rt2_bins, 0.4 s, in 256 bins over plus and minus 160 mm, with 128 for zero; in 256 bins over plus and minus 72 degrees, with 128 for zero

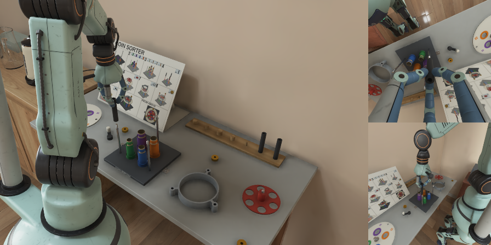R 282 192 251, 4 1 -100, 79 61 3, 11, tips 0 -12 146, 11 7 146, -13 8 146. Base. Camera -310 -558 847, 64 48 -59, 61 -79 1

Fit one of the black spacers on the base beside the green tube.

0 127 128 108 126 128 128 255 128 128 128 129 128 129 128 128 128 128 128 128
